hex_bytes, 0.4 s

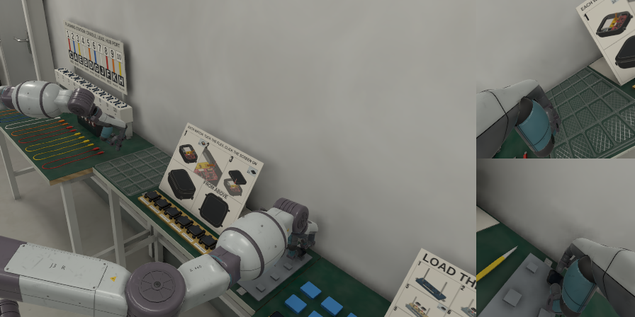R 271 839 894, 6 100 -4, 70 -1 72, 15, tips 24 33 133, 26 82 135, 9 54 85. L -466 751 1380, 0 100 0, -71 0 -71, 0, tips 30 -54 100, 26 -60 154, 8 -54 93. Base. Camera 868, 4 49 87, 100 -8 0

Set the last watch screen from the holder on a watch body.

8DB710730800800800FFF800800800800800800800800800800800800800800800FFF800800800800800800800800800800800800
